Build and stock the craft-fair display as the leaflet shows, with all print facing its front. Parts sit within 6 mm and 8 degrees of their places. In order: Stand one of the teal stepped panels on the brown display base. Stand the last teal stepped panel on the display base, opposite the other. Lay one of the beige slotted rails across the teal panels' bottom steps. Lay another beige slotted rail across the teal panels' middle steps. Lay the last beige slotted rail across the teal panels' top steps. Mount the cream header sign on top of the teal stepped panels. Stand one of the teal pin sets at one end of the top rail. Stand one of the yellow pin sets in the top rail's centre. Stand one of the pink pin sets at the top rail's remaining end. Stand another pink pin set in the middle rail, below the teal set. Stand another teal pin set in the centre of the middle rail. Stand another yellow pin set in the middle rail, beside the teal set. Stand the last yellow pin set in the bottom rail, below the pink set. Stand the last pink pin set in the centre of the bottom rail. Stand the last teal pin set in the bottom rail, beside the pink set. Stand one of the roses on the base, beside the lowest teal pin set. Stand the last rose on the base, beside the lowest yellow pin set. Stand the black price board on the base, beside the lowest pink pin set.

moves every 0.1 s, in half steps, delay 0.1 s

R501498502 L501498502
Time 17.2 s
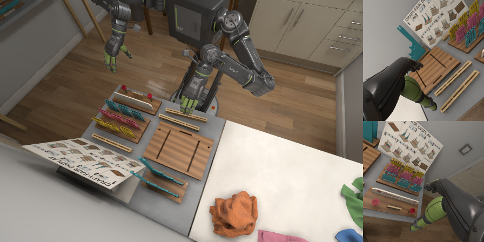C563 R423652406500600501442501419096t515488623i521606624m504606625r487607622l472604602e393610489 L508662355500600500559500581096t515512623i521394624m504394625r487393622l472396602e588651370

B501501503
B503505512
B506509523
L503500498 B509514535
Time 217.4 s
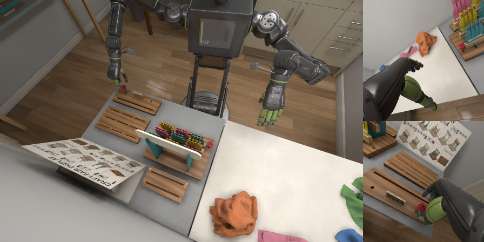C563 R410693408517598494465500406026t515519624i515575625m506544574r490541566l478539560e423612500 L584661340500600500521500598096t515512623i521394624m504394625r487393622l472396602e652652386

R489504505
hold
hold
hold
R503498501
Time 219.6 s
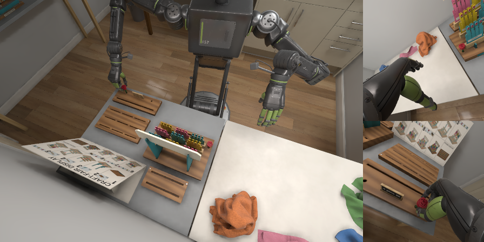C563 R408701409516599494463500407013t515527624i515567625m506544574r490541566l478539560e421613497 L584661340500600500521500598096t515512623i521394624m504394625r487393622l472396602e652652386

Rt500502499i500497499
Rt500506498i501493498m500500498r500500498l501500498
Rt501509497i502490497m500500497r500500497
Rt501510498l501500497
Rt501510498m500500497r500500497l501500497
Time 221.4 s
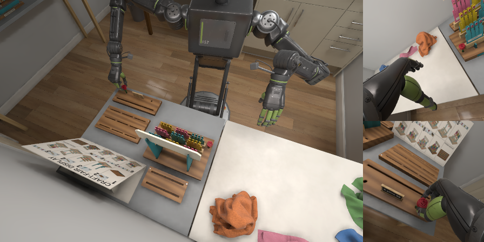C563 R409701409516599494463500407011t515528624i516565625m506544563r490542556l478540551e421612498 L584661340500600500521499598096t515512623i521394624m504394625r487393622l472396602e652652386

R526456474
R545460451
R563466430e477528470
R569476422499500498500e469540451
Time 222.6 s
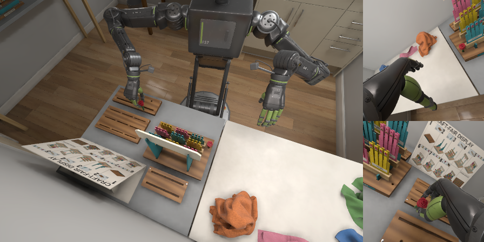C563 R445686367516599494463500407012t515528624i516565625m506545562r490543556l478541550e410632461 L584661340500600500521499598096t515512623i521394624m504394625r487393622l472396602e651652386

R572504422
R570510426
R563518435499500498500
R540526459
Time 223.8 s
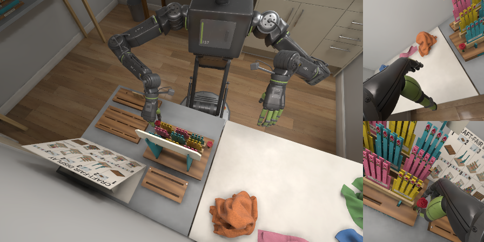C563 R467693343516598494463500407012t516528624i516565625m506545562r490543556l478541550e418643429 L584662340500600501521499598096t515512623i521394624m504394625r487393622l472396602e652652386

R497502502
hold
hold
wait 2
R499498503
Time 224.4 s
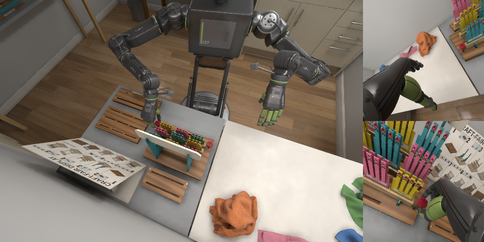C563 R466694343516599496463502407011t516528624i516565625m506545562r490543556l478541550e418643428 L584662340500600501521499598096t515512623i521394624m504394625r487393622l472396602e652652386

R499498506
hold
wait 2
R501500502
R500502500501500502500
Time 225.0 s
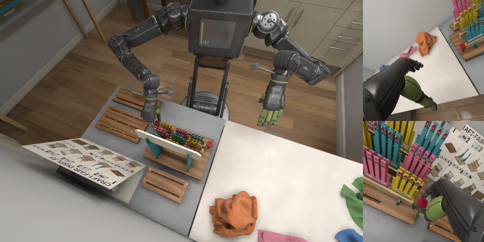C563 R466694344516599496463502407011t516528624i516565625m506545562r490543556l478541550e418643429 L584662340500600501521499598096t515512623i521394624m504394625r487393622l472396602e652652386

R501508502
R501510502
R501512502
R501512502
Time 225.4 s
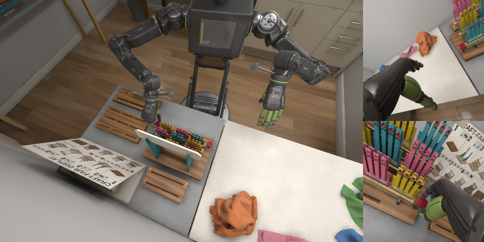C563 R466696343516599496463502407011t516528624i516565625m506545562r490543556l478541550e419644429 L584662340500600501521499598096t515512623i521394624m504394625r487393622l472396602e652652386

R499514503
R499514503
R501508502
R501502502
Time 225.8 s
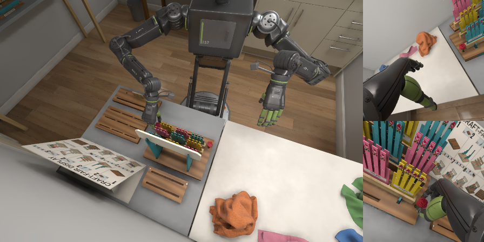C563 R466699343516599496463502407011t516528624i516565625m506545562r490543556l478541550e419646429 L584662340500600501521499598096t515512623i521394624m504394625r487393622l472396602e652652386

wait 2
Rt500508498i501492498
Rt500503500i500497500
Rt500499500i500501500
Rt500497500i500503500
Rt500495500i500505500
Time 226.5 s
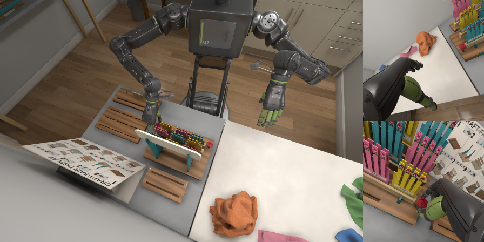C563 R466700343516599496463502407013t516527624i515566625m506545562r490543556l478541550e419646429 L584662340500600501521499598096t515512623i521394624m504394625r487393622l472396602e652652386

hold
Rm500499503r500499502l500499502
Rt500498500i500502500m500498507r500499503l501498505
Rm500498508r500498507l500499504
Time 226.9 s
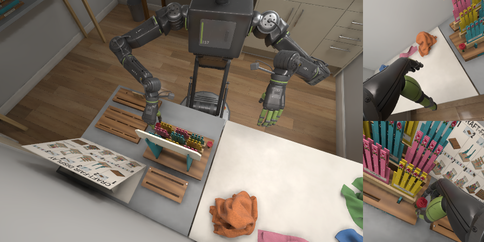C563 R466700343516599496463502407019t516523624i515571625m506544564r490542556l478541551e419646429 L584662340500600501521499598096t515512623i521394624m504394625r487393622l472396602e652652386

Rm500499507r500500505l501499506
Rm500501505r500499503
Rt500499500r500500502l501499504
Rt499499500r500500502l500500502
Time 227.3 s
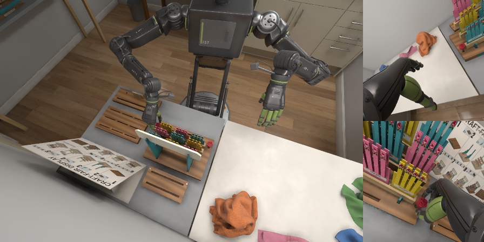C563 R466700343516599496463502407020t516522624i515572625m506543572r490541562l479539558e419646429 L584662340500600501521499598096t515512623i521394624m504394625r487393622l472396602e652652386

R501494502m500500501r500500502
R501472502r500500502
R499450503498498501500t500494500i500506500
R498446504498492504500t500482500i500518500r500500502
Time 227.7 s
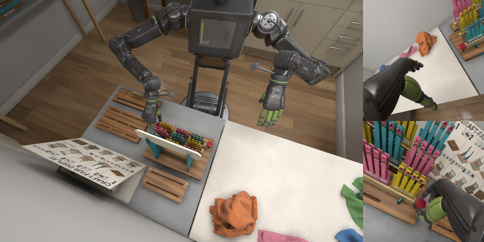C563 R466698343516599496463502407021t515521624i515572625m506544574r490541564l478539559e419645429 L584662340500600501521499598096t515512623i521394624m504394625r487393622l472396602e652652386

R496452509497486507500t500477500i499523500e491474508
R492466514496478512500t500482500i500517500e487474517
R489478521493470516500
R486484530492468517500
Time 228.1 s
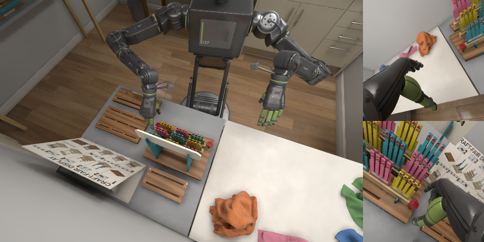C563 R465688345509599495476497403055t515499624i515595626m506544574r490541566l478539559e417640431 L584661340500600501521499598096t515512623i521394624m504394625r487393622l472396602e652652386

R483488537491468515500
R479492541492466517500
R476496545492466517500
R476498548493468516500
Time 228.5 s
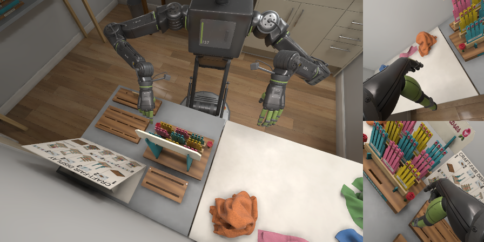C563 R461686352500599490499490401057t515497624i515595626m506544574r490541566l478539559e413637442 L584662340500600501521499598096t515512623i521394624m504394625r487393622l472396602e652652386

R472500550493468516500
R472504553492468517500
R471506556492468517500
R471508556493468516500
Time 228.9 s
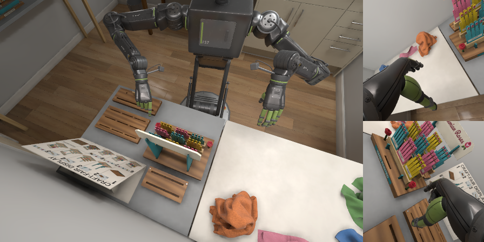C563 R454686362490598482525485404057t515497624i515595626m506544574r490541566l478539559e410632457 L584662340500600501521499598096t515512623i521394624m504394625r487393622l472396602e652652386

R469508557492468517500
R468512558492466517500
R468514558494466518500
R468514555494468518500
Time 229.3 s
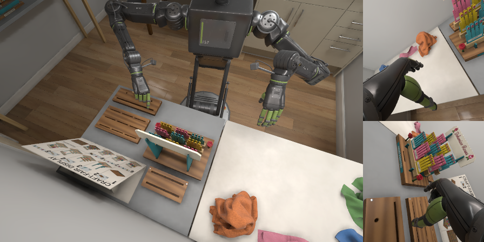C563 R447688375484595473550484415057t515497624i515595626m506544574r490541566l478539559e411626474 L584662340500600501521499598096t515512623i521394624m504394625r487393622l472396602e652652386

R470516554493468516500
R472518550493470516500
R474516545493472516500e514488538
R473518543493472516500e515504543
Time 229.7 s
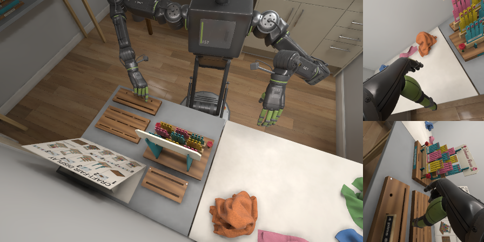C563 R439693387480591463572488432057t515497624i515595626m506544574r490541566l478539559e415620485 L584661340500600501521499598096t515512623i521394624m504394625r487393622l472396602e652652386

R470520547493470516500e517516543
R473522547492468517500
R474524545492466517500
R477522538493470516500
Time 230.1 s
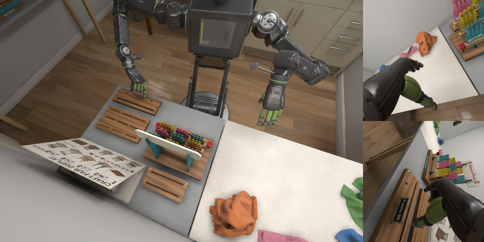C563 R433697396479586454585493448057t515497624i515595626m506544574r490541566l478539559e419622495 L584662340500600501521499598096t515512623i521394624m504394625r487393622l472396602e651652386

R482518528496478512500
R490510518498486508500
R497504507
hold
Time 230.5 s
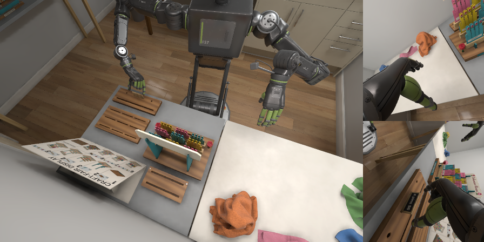C563 R429701402480582447593499464057t515497624i515595626m506544574r490541566l478539559e421625499 L584661340500600500521500598096t515512623i521394624m504394625r487393622l472396602e651652386

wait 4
R502498499
hold
hold
R502512499
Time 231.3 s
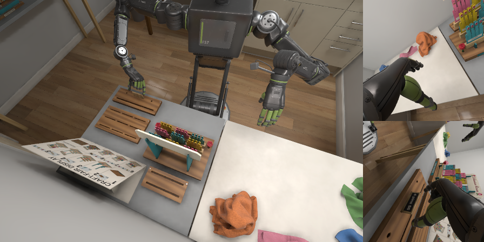C563 R429701402480582447593500464057t515497624i515595626m506544574r490541566l478539559e421625499 L584661340500600500521500598096t515512623i521394624m504394625r487393622l472396602e651652386

R503524501498500501500
R502528499
R500524500
R501514502
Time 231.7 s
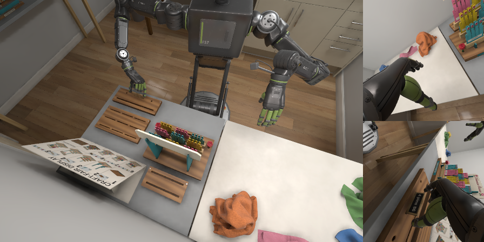C563 R429706401479582447593500464057t515497624i515595626m506544574r490541566l478539559e420626497 L584661340500600500521500598096t515512623i521394624m504394625r487393622l472396602e651652386

hold
hold
Rt500505500i500496500
hold
Rt500505500
